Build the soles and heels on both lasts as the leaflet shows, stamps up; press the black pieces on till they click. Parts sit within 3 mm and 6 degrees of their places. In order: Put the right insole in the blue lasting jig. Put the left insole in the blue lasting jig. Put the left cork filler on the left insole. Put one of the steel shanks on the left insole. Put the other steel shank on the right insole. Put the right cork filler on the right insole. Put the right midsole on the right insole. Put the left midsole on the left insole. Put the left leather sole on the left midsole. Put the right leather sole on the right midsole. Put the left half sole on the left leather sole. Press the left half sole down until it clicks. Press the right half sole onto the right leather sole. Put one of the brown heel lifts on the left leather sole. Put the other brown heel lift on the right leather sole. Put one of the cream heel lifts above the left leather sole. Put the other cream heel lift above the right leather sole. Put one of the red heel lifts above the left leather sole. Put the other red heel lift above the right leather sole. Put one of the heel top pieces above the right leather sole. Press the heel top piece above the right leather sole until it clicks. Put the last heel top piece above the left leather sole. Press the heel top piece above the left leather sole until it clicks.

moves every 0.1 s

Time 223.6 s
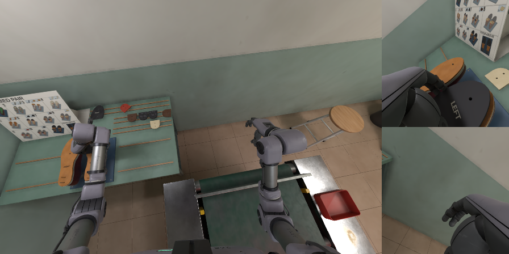C567 R575648307500600500496500600071t515504625i524589625m505589625r489540566l473538559e580649219 L359676297500600500597500524089t515506625i525402626m505401625r488457556l472460551e406640225

hold
hold
hold
hold
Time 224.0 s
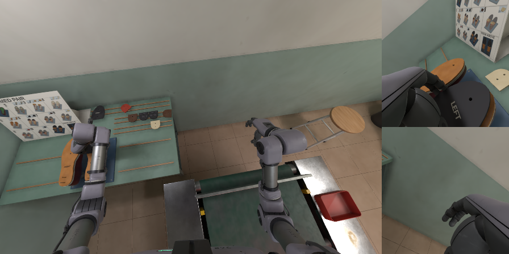C567 R575648307500600500496500600071t515504625i524589625m505589625r489540566l473538559e580649219 L359676297500600500597500524089t515506625i525402626m505402625r488457556l472460551e406640225

hold
hold
L500505500501500499500
L499510501501500498500
L499510501
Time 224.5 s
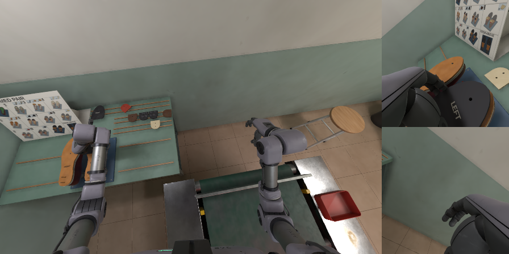C567 R575648307500600500496500600071t515504625i524589625m505589625r489540566l473538559e580649219 L359678297501600500597499524089t515506625i525402626m505402625r488457556l472460551e406640225

L500506501
hold
hold
hold
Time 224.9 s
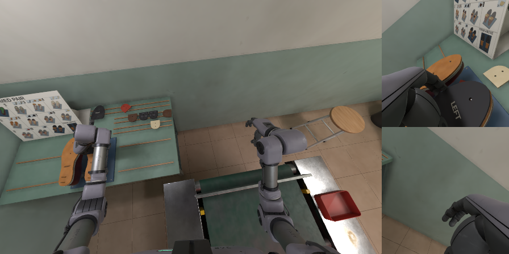C567 R575648307500600500496500600071t515504625i524589625m505589625r489540566l473538559e580649219 L359680298502600501597498524089t515506625i525402626m505402625r488457556l472460551e407641225

Lt501479502i499511501m500511500
Lt500493501i500504500m500504500
Lt500501500i500499500m500499500
hold
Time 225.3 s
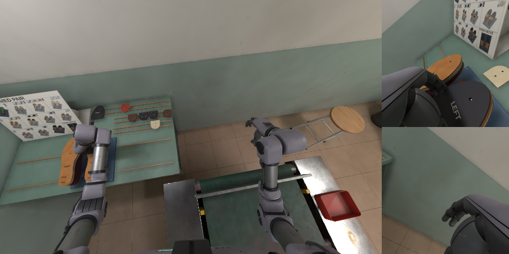C567 R575648307500600500496500600071t515504625i524589625m505589625r489540566l473538559e580649219 L359679298502600501597498524093t515508624i525401625m505401625r488457556l472460551e407641225

Li500499500m500499500
Lt500499500i500499500m500499500
Lt500502499i500497500m500497500
Lt500504499i501495499m500493500r500501503l500501502
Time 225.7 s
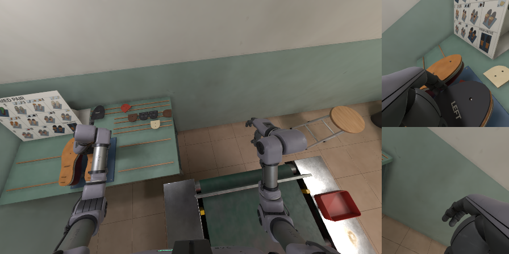C567 R575648307500600500496500600071t515504625i524589625m505589625r489540566l473538559e580649219 L359679298502600501597498524095t515508624i526399625m505399625r488457556l472460551e407641225

Lm500494500r500502506l501502505
Lm500497500r500503507l501503506
Lr500501506l500502505
Lr500500504l500500504
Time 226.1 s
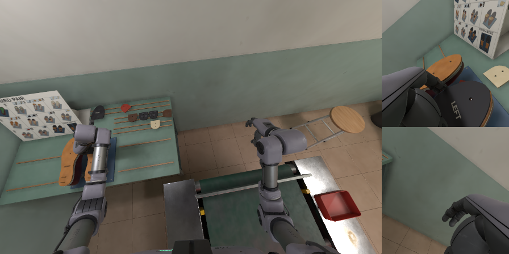C567 R575648307500600500496500600071t515504625i524589625m505589625r489540566l473538559e580649219 L359679298502600501597498524096t515512623i526398626m505393625r489460564l473463557e407641225

Ll500500502
hold
Lr500500501
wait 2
L500494502500500501500t500497501i500501500m500504500l500500501
L500488504499500502500t500494501i500505500m500507500
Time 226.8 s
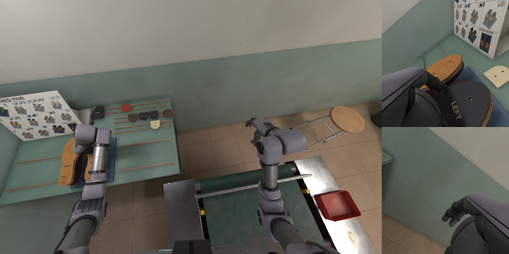C567 R575648307500600500496500600071t515504625i524589625m505589625r489540566l473538559e580649219 L359679298501600501597499524096t515512623i525399626m505394625r489460566l473463559e407641225

L499491508t500491501i499507499m500510500
L499498511t500490500i500505498m500510500
L499501508t500489500i500503498m500511500
Lt500494500i500501499m500506500
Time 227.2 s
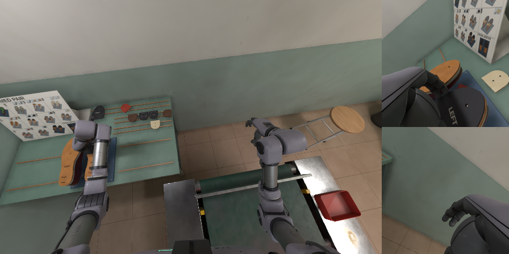C567 R575648307500600500496500600071t515504625i524589625m505589625r489540566l473538559e580649219 L358677301500600500597500524077t515499624i525408625m505407625r489460566l473463560e408640229

Lt500495500i500504500m500505500
Lt500496500i500505500m500504500
Lt500496500i500502500m500502500
Lt501488500i500505500m500506499r500500498l500500498
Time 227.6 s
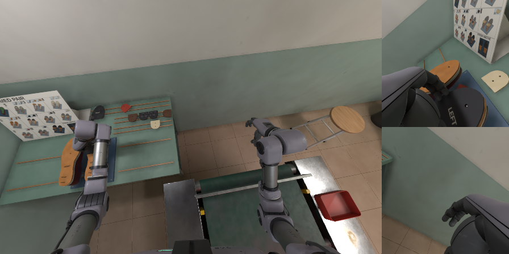C567 R575648307500600500496500600071t515504625i524589625m505589625r489540566l473538559e580649219 L358677301500600500597500524066t515494624i524412625m505413625r489460566l473463560e408640229

Lt500497500i500502500m500501500r500501500l500500499
Lt500502500i500501500
L500501500r500500501l500500501
L500504500
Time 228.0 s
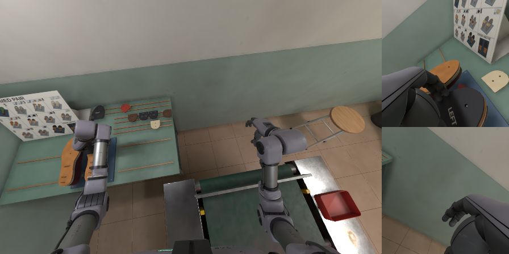C567 R575648307500600500496500600071t515504625i524589625m505589625r489540566l473538559e580649219 L358677301500600500597500524063t515492624i524414625m505414625r489461566l473463559e408640229

L500507500
L500509500
L501513499
L502516499
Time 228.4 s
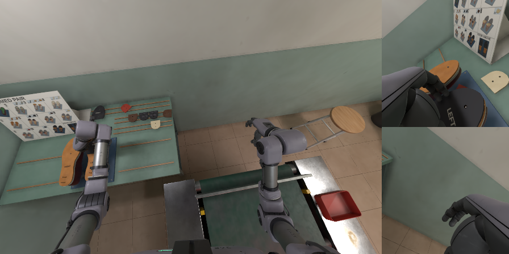C567 R575648307500600500496500600071t515504625i524589625m505589625r489540566l473538559e580649219 L358678302499600500597501524064t513494624i524415625m505415625r489460566l473463560e408640229

L503518499m500498501
L503518498t503497500i500497500m500497501
Lt504495501
L504514498m500496501
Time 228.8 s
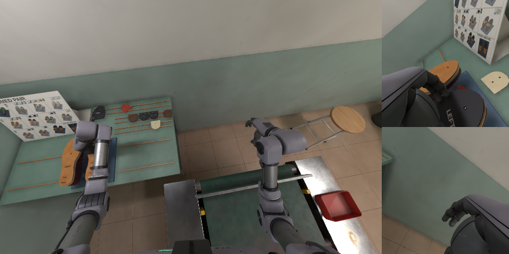C567 R575649307500600500496500600071t515504625i524589625m505589625r489540566l473538559e580649218 L358678302499600501597501524065t512496624i524415625m505415624r489460566l473463560e408640229

L504509498t505494501i500496501m500496502
L504504498t506494501m500496502
L503500498
L501499498
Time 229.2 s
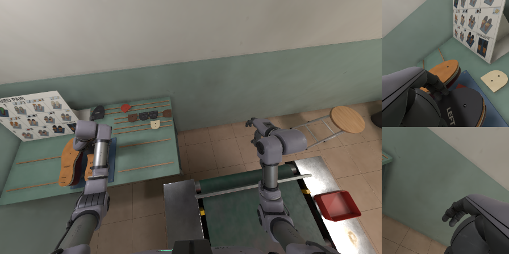C567 R575648307500600500496500600071t515504625i524589625m505589625r489540566l473538559e580649219 L358677302500600500597500523064t517491625i524412626m505412626r489460566l473463560e408640229

Lt499500500i500502500
L500500499t498502500
Lt497503499
L500499499t498505500i500498500m500498500
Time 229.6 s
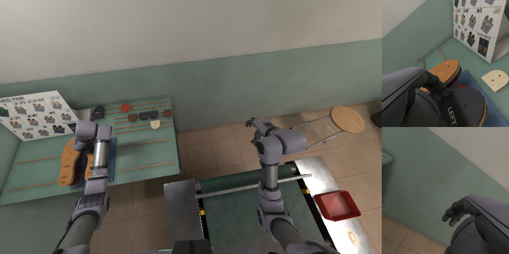C567 R575648307500600500496500600071t515504625i524589625m505589625r489540566l473538559e580649219 L358677301500600500597500524065t516492624i524413626m505411626r489460566l473463560e408640229

L500494493t499507500i501495500m500494500
L500487486t500509500i501491499m500492499
L500479477t500507500m500494499
L501473471
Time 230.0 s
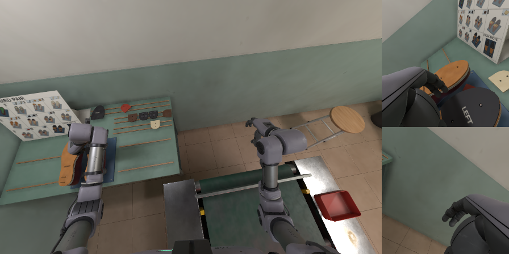C567 R575648307500600500496500600071t515504625i524589625m505589625r489540566l473538559e580649219 L359671294500600500597500524082t515501624i525405625m505404625r489460566l473463560e404640224

L501472471
L501476475
L500482481m500501500
L500488487500500499500
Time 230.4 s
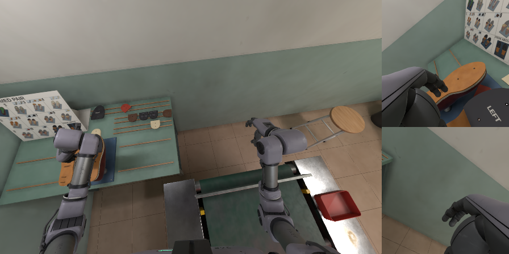C567 R575648307500600500496500600071t515504625i524589625m505589625r489540566l473538559e580649219 L359662285500600500597500524083t515502625i525404625m505404625r489460566l473463560e394635212

L500494494
hold
hold
L500500500
hold
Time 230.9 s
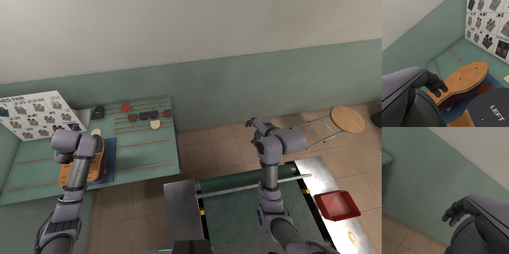C567 R575648307500600500496500600071t515504625i524589625m505589625r489540566l473538559e580649219 L359661284500600500597500524083t515502625i525404625m505404625r489460566l473463560e391633210

B502503498
B505511493
B510523485
B516535478
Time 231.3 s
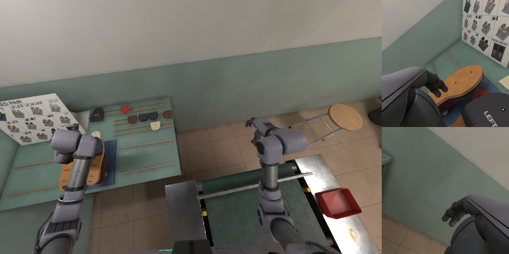C567 R575648307500600500496500600071t515504625i524589625m505589625r489540566l473538559e582649219 L359661283500600500597500524083t515502625i525404625m505404625r489460566l473463560e393633208

B521545471
B524552467
B526556464
B528558462
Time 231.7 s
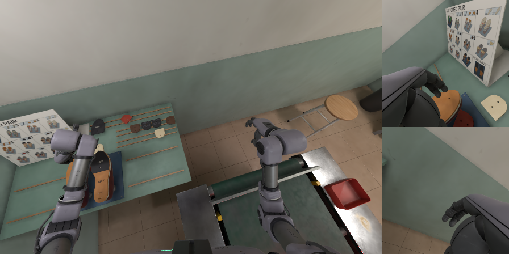C567 R575648307500600500496500600071t515504625i524589625m505589625r489540566l473538559e583649219 L359661284500600500597500524083t515502625i525404625m505404625r489460566l473463560e394633207

B528559461
B527556463
B523549468
B520541473
